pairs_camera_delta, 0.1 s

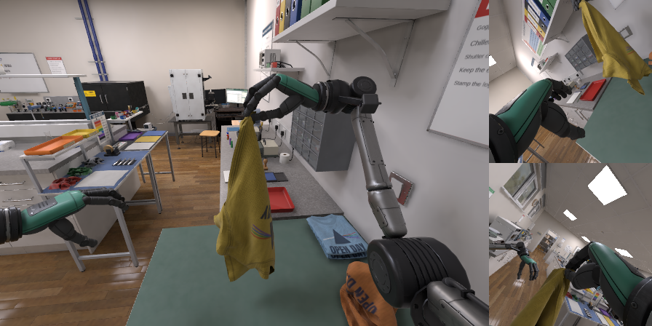R 19 -99 414, -79 57 23, -61 -71 -35, 0, tips 17 45 121, 18 60 127, 4 59 126, -13 51 121, -28 53 110. L -315 138 452, 36 55 75, -52 79 -33, 80, tips 15 1 125, 21 -94 125, 4 -94 125, -13 -95 122, -27 -92 108. Base. Head -5 25. Camera 1548, 0 -91 -42

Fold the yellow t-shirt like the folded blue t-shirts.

R: position x=-5 y=+4 z=-6 rotation rx=-0.2 ry=-6.4 rz=-3.0 thumb thumb_x=+2 thumb_y=+21 thumb_z=-11 index index_x=+2 index_y=-21 index_z=-8 middle middle_x=+0 middle_y=-9 middle_z=-4 ring ring_x=+0 ring_y=+0 ring_z=+0 little little_x=+0 little_y=+0 little_z=+0 | L: grip=-1 thumb thumb_x=+0 thumb_y=+0 thumb_z=+0 index index_x=+0 index_y=+0 index_z=+0 middle middle_x=+0 middle_y=+0 middle_z=+0 ring ring_x=+0 ring_y=+0 ring_z=+0 little little_x=-1 little_y=-3 little_z=-1 | base forward=+0 left=+0 turn_left=+0.0 | head pan=+0.0 tilt=+0.1
